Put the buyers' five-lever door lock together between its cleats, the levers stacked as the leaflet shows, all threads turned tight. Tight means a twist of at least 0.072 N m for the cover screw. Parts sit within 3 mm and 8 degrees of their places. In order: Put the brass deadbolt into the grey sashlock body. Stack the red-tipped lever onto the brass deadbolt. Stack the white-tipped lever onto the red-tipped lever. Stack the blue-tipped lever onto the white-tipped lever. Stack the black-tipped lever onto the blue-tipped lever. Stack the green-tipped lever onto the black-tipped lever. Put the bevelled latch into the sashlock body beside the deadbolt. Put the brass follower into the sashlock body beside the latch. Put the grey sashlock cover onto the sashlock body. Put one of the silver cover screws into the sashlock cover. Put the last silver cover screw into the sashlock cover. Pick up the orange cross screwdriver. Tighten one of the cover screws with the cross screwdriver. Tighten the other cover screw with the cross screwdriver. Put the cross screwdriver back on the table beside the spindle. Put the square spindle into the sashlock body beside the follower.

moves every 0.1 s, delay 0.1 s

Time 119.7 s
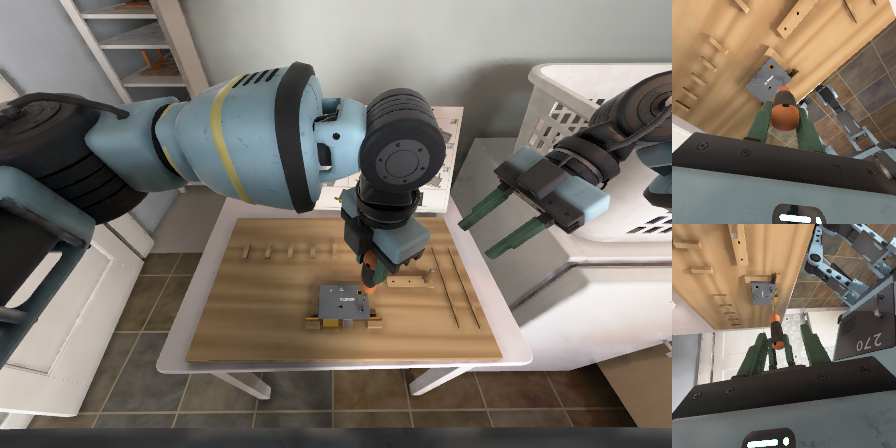C548 R550568306438575477535500406046e633547262 L512581301499600500543500410032e435531301 E500548

L500501501500560500500
L500501500500560500500e499507501
L500501500500560499500
L500501500500560499500e499502500
L500501500500560500500
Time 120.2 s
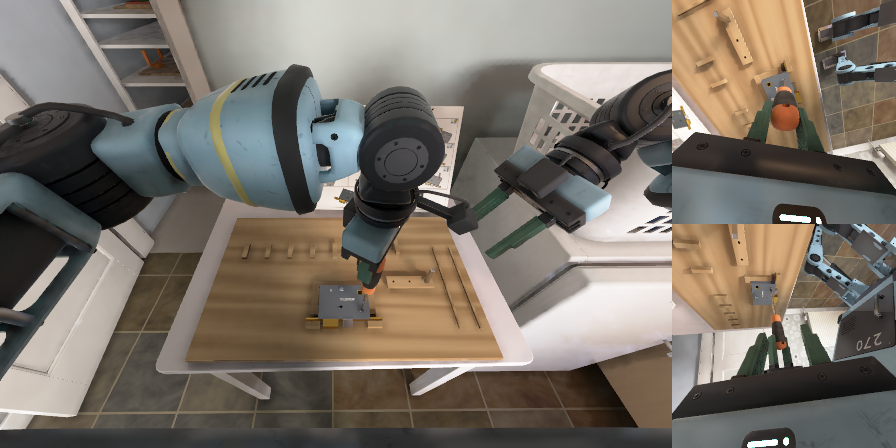C548 R550568306438575477535500406046e632547262 L512581301500600500438499421032e435533301 E500548

L501501500500560500500
L501501500500560500500
L501501500500559499500e499503500
L500501500500559499500
L500501500500556499500
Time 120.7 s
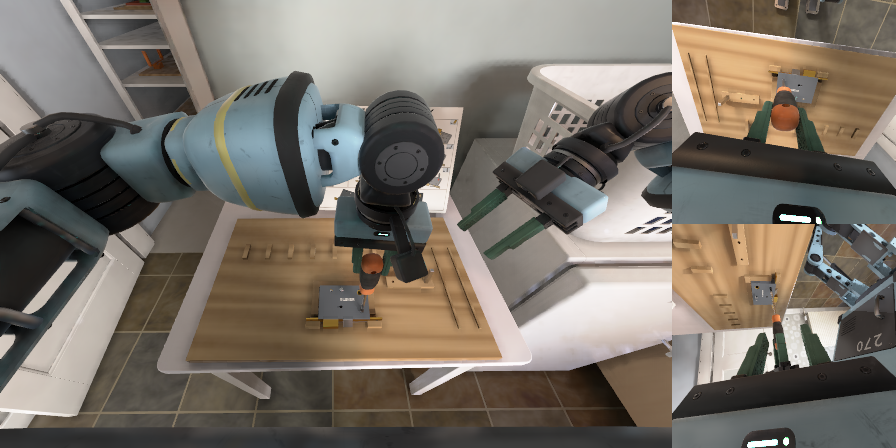C548 R550568306438575477535500406046e632547263 L512582302499600500402499520032e436535301 E500548

L501501500500535500500
L501501500499513500500
hold
L500501500
L500501500500498499500
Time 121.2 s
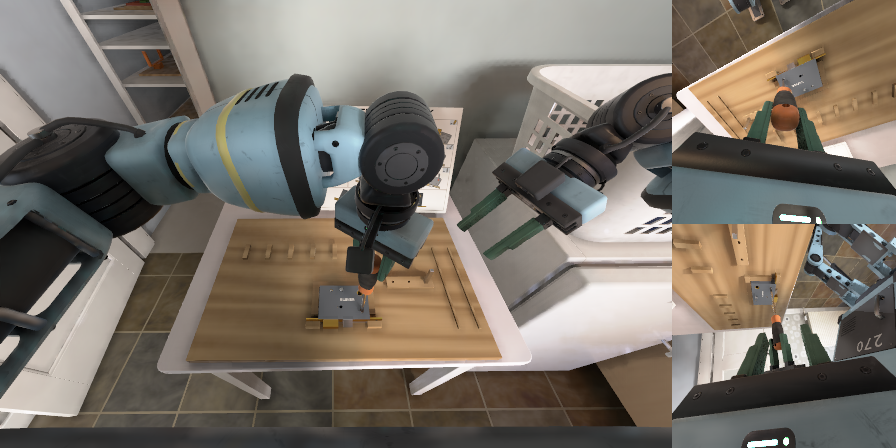C548 R550569306438575477535500406046e632547263 L512582302499600500420499560032e436536301 E500548

L500498499500494499500
L499495499500487499500
L500494499499469499500e499494500
L500497500499451500500e500493500
L500499500500443500500
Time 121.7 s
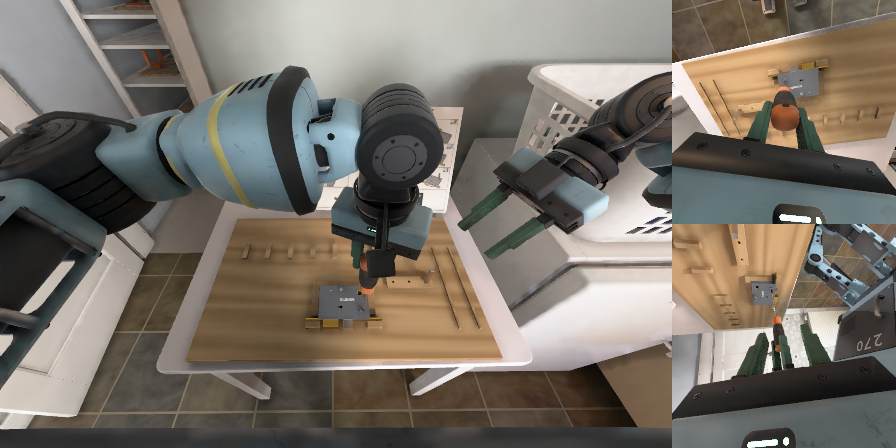C548 R550568306438575477535500406046e633546262 L512580301500600500404501529032e435534301 E500548

L500499500500442500500
L500500500500442500500e500493499
L500500500500441500500
L501499500500441500500
L501500499499442500500
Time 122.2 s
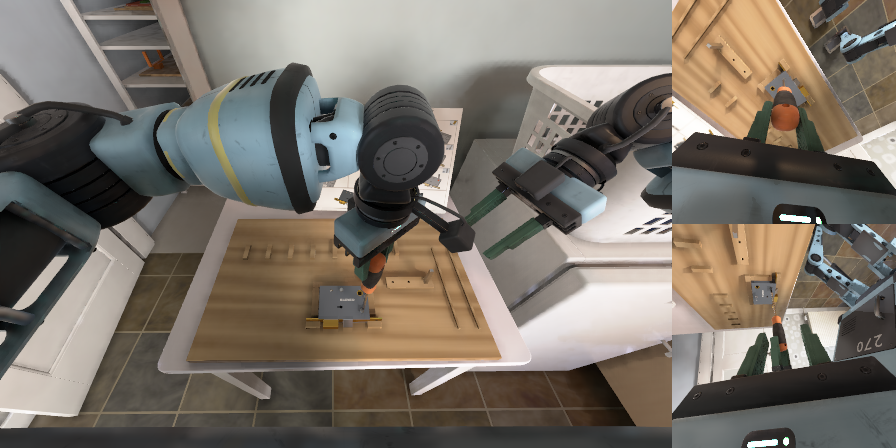C548 R550569306438575477535500406046e632547263 L512581301500600500430500429032e435532301 E500548

L501499500499442500500e500493500
Re500502501 L500500500500441500500
L500500500500441500500
L501497501500442499500
L500502500499441500500
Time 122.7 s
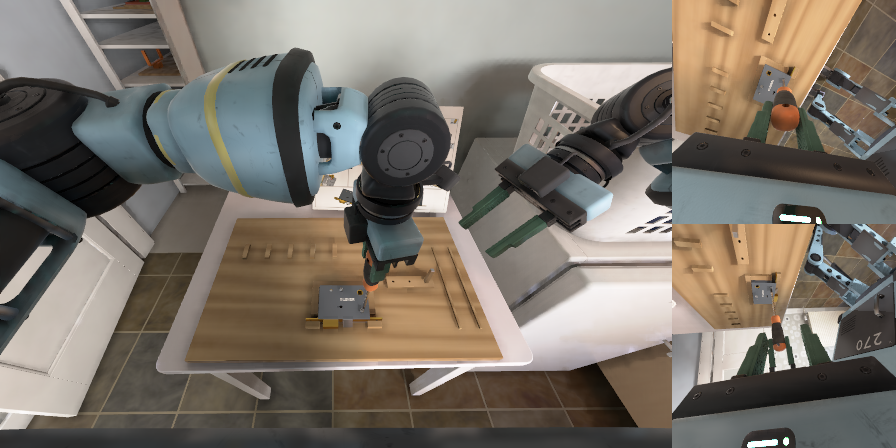C548 R550567306438575477535500406046e632546263 L512579301500600500531500405032e435528300 E500548

L500499501500441500500
L500499500500442500500
L500500500500442500500e499493500
L500500500500441500500
L500500501500441500500e500490498
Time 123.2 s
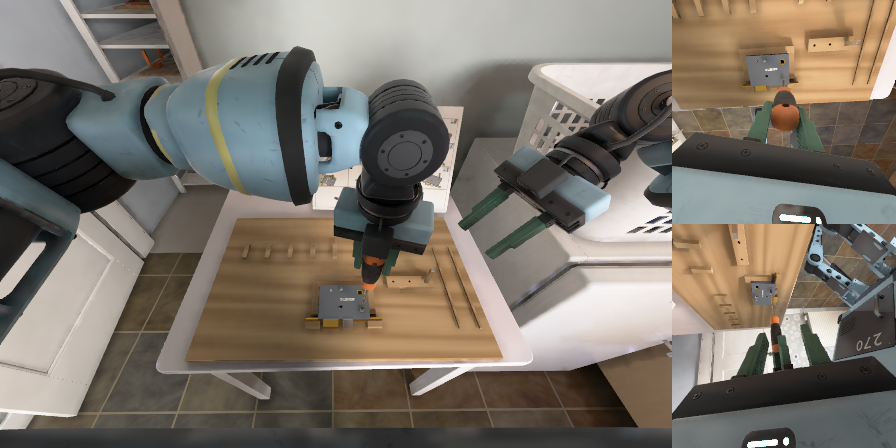C548 R550568306437575477535500406046e633546262 L512579301500600500600500494032e435525300 E500548

L500500500500441499500
L499500500500441499500
L499499500500442500500e499491498
L499499500500446500500
L500501500500466500500
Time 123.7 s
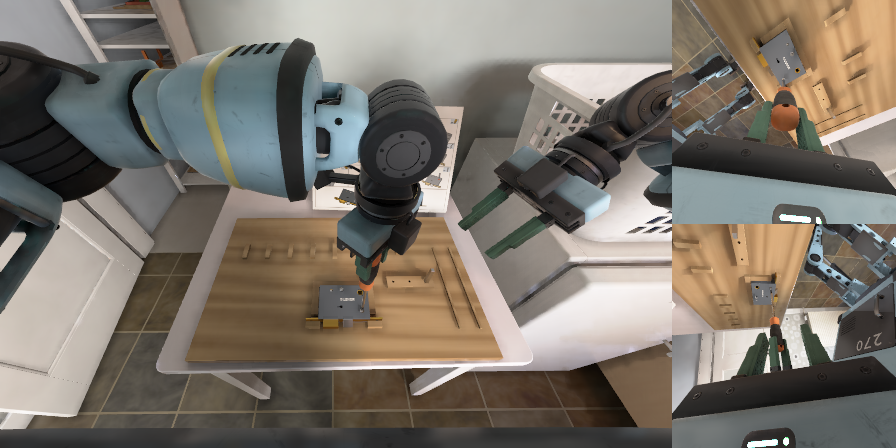C548 R550568306438575477535500406046e633546262 L512579302500600500560500580032e435521299 E500548

L500503500500487500500
L500504500
L500505500500504500500
L500503500500525500500
L500501500500547500500e499505501
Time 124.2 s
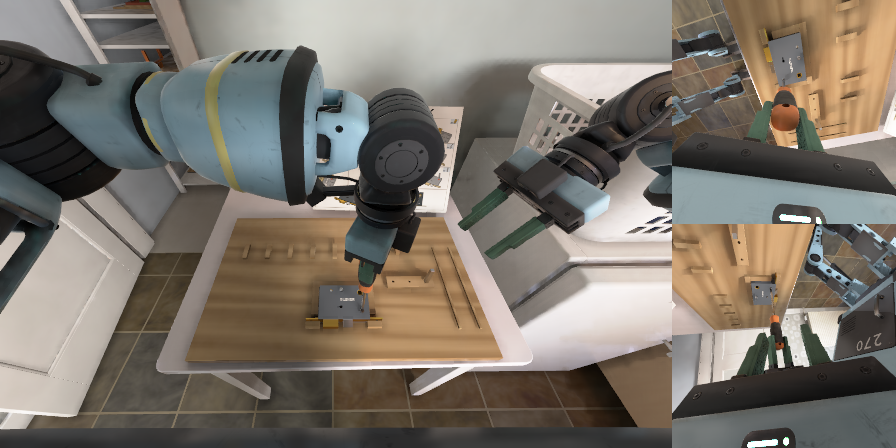C548 R550568306438575477535500406046e633546262 L512581302500600500549500587032e435521299 E500548

L501501500500558500500
L501501500500560500500
L501501500500560500500e501508502
L500501500500560500500
L500501500500560500500
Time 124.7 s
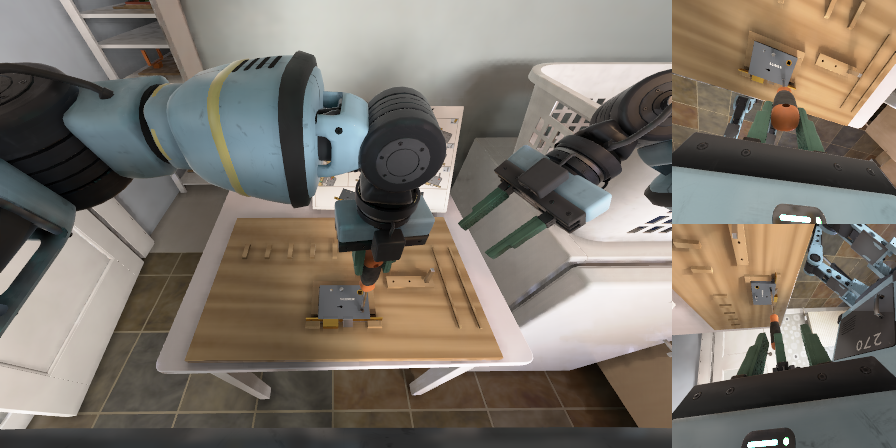C548 R550568306437575477535500406046e633547262 L512581301500600500600500500032e435525300 E500548

L500501500500560500500e499506501
L500501500500560500500
L500501499500560500500
L500501499501560500500
L500501500500559500500e500506501
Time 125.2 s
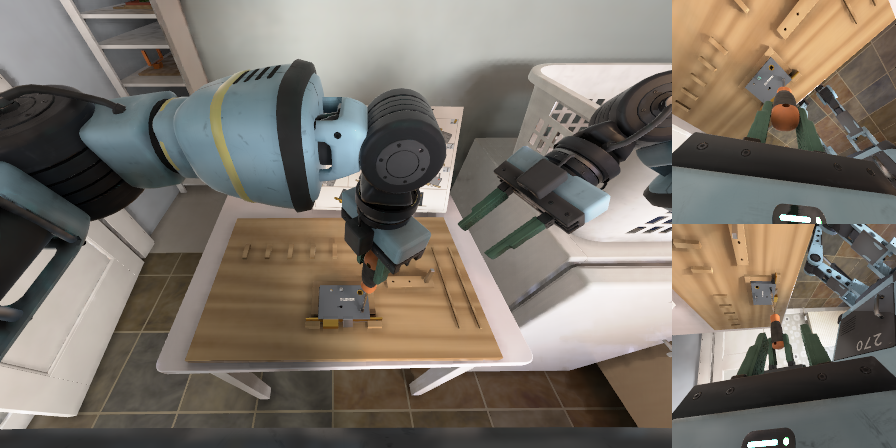C548 R550568306437575477535500406046e632546262 L512581301500600500543500410032e435529301 E500548

L500501500500559500500
L500501500500560500500e499503500
L500501500500560500500
L500501501500560499500
L500502500500560499500
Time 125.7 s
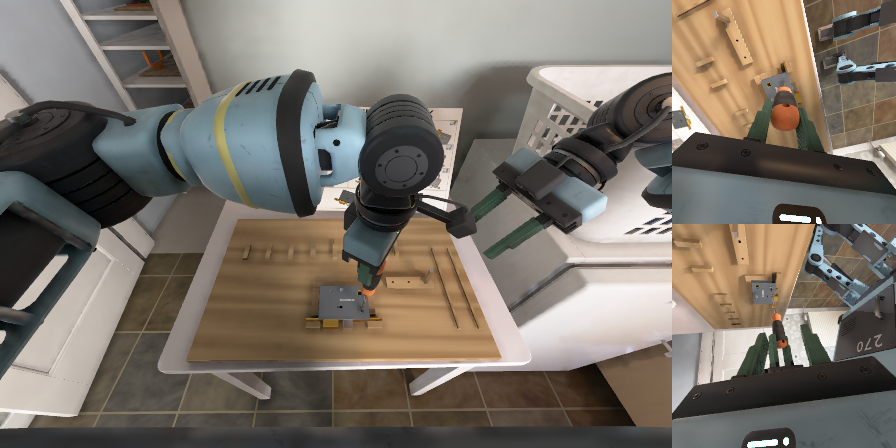C548 R550569306438575477535500406046e633547263 L512582301499600500438500421032e435532301 E500548

L500501500500560500500e499505501
L500501500500559500500
L500501501500559500500e499502500
L500501501500559499500
L500502501500555499500
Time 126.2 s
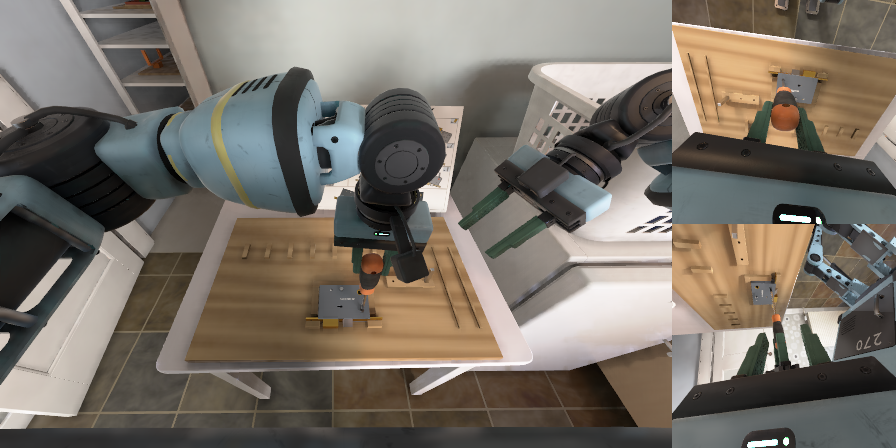C548 R550568306437575477535500406046e632547263 L512581301499600500402499520032e435534301 E500548

L500501500500536500500
L501501500500514500500
hold
hold
L499498499500495499500
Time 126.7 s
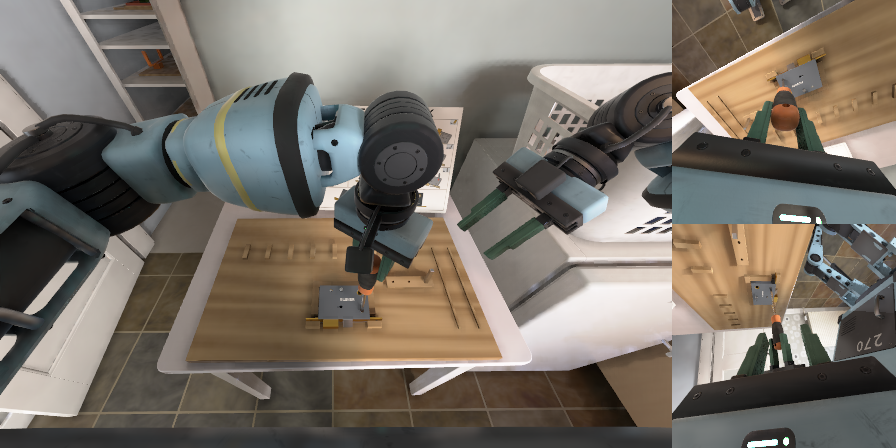C548 R550568306438575477535500406046e633547262 L512582302499600500420500560032e436536301 E500548

L499495498500487499500
L500495498500468500500e499494500
L501497499500451500500e501493500
L501498500500443500500
L501498500500442500500e500492499
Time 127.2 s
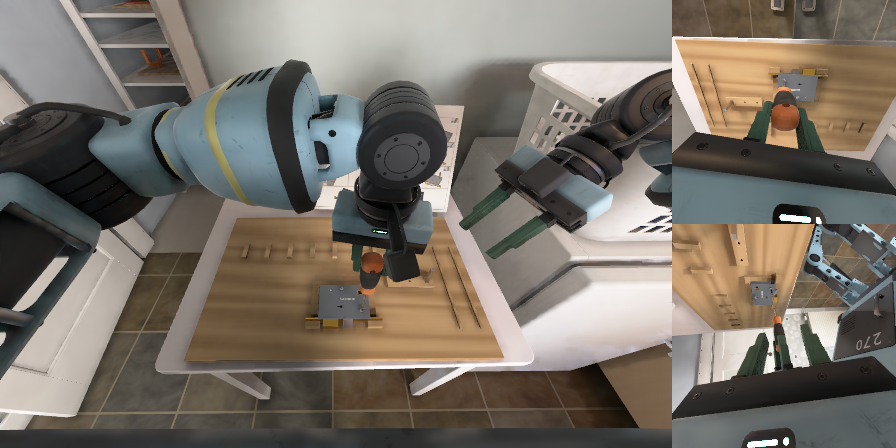C548 R550567306438575477535500406046e632546262 L512579301500600500400500509032e435533301 E500548

L500500500499442500500
L501500500500441500500
L501501500500441500500e500494499
Re500500500 L501499500500441500500
L500499501500441500500
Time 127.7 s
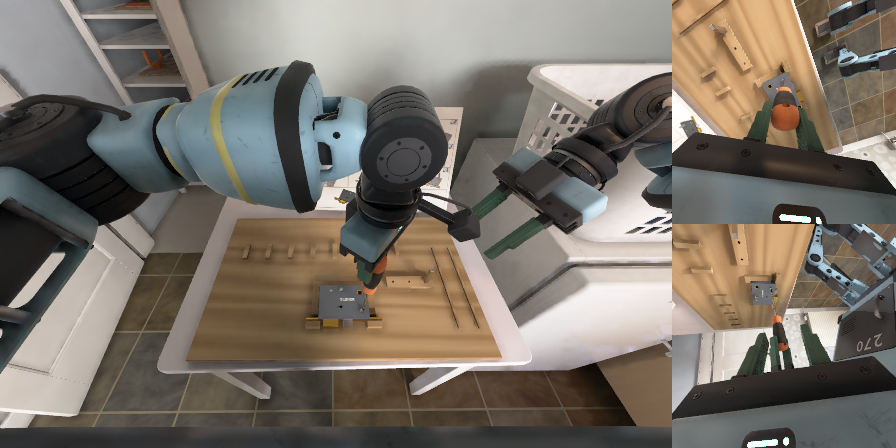C548 R550568306437575477535500406046e632547262 L512580301500600500456500410032e435530301 E500548

L500501501500442500500e500496500
Re500500500 L501498501500442499500
L500500500500441499500
L501498501500441500500
L500502500499442500500
